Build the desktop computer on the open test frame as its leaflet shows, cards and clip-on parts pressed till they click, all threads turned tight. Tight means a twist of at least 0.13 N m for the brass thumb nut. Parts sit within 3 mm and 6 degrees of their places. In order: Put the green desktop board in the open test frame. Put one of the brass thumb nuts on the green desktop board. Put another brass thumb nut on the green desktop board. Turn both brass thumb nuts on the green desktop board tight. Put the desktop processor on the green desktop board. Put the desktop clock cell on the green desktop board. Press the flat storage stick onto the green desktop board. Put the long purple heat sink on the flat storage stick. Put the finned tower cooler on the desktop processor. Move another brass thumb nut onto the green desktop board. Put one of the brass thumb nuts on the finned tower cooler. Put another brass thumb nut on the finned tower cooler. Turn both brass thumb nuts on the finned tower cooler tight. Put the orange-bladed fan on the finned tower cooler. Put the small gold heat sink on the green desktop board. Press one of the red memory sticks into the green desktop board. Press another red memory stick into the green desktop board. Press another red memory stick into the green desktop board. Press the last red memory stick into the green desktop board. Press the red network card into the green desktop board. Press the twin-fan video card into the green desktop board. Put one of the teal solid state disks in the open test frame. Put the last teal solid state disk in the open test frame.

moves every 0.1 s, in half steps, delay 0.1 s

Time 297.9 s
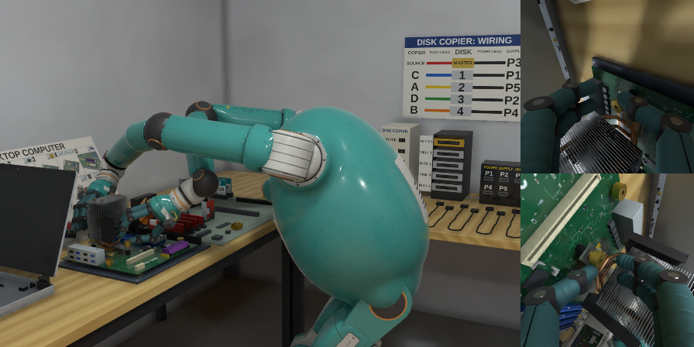C512 R418616605416554494452422459022t500479646i512518647m488518647e460549675 L389616619480566427545572553022t500520645i512481647m488481646e443549607

R509500467 L526500484
R506500464t500504499 L524500478
R516500475 L518500496
R522502500t500507499 L508502521t500497500
R506502534t500504499 L481502529
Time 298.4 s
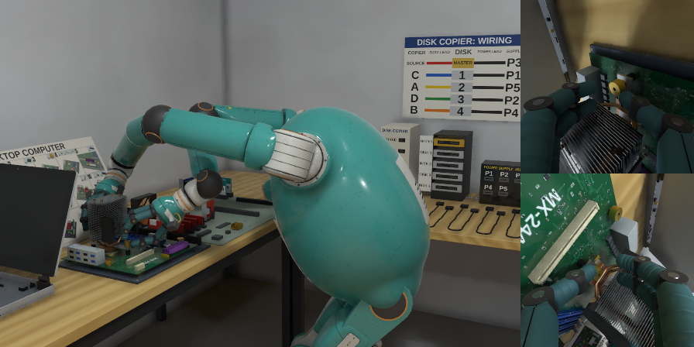C512 R422616601416555493453422458020t500481646i512518647m488518647e461549670 L394616618481566427545572553022t500521645i512481647m488481646e443547605

R480498550t500501500 L456500521t500499500
R471500524t500499500 L464500496
R479502489 L492502478t500501500
R496500474 L513500478
R510498475 L524498489
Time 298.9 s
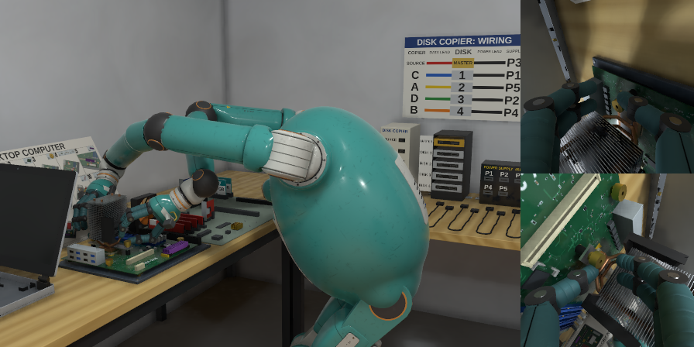C512 R418616606416554494453422459021t500480646i512518647m488518647e460549675 L389616619481566427545572553022t500520645i512481647m488481646e444551608

R509500467 L526500484
R507502461 L521500477
R516500475 L518500496t500498500
R520500503t500506499 L510502520
R506500534 L481502529t500497500
